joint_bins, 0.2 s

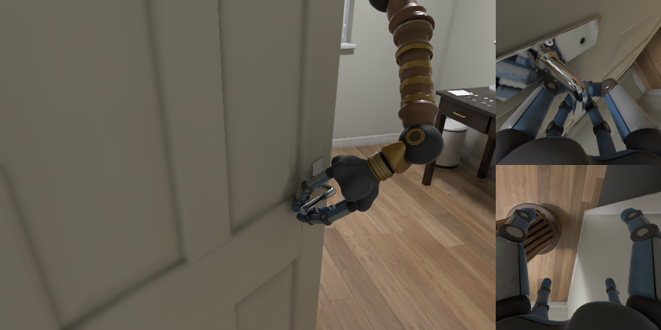R joints 81 45 -127 136 28 -96 143, 406 -154 1138, 16 4 -99, 19 -98 -1, 195, tips 0 -110 179, 109 0 179, 0 109 179, -109 0 179. L joints 68 59 -120 36 -26 66 75, 613 539 995, 33 -72 -61, -57 37 -74, 12, tips 0 16 179, 16 0 179, 0 -16 178, -16 0 179. Torso joints 717. Camera 1251 834 1460, -73 -51 -45, -56 83 -2

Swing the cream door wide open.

128 128 128 128 128 128 128 255 128 128 128 128 128 128 128 128 128 128 128 128 129 129 128 129 128 128 128 32 128 136 128 136 128 127 128 121 128 121 128 128 128
